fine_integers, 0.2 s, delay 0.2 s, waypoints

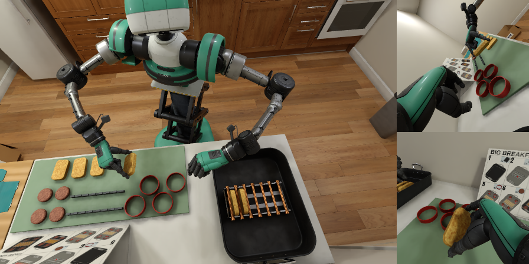R 545 -4 126, -15 56 -82, 91 41 11, 67, tips 15 -9 124, 15 102 125, 6 45 64, -10 42 57, -22 42 51. L 513 282 169, 46 -26 -85, -31 85 -42, 21, tips 15 -22 124, 15 -72 126, 7 -43 74, -10 -40 66, -22 -39 59. Base. Camera 721 369 846, -48 -17 -86, -30 95 -2
54536,-369,12602,-13966,-22349,-5680,6685,1496,-872,12410,1482,10162,12497,614,4464,6355,-1042,4178,5684,-2162,4157,5136,51299,28214,16928,-5683,26165,-5044,2122,1504,-2152,12429,1527,-7215,12582,656,-4333,7442,-987,-4005,6579,-2159,-3884,5912,0,0,0

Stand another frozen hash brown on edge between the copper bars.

54939,5001,15602,-11880,-20196,-8106,5207,1505,-59,12647,1493,9301,12692,613,4466,6345,-975,4064,5770,-2110,4115,5160,50492,17474,19928,-5399,25426,-6217,2108,1515,-2143,12431,1522,-7209,12580,653,-4338,7414,-989,-4023,6549,-2116,-3890,5837,-4,3,-6
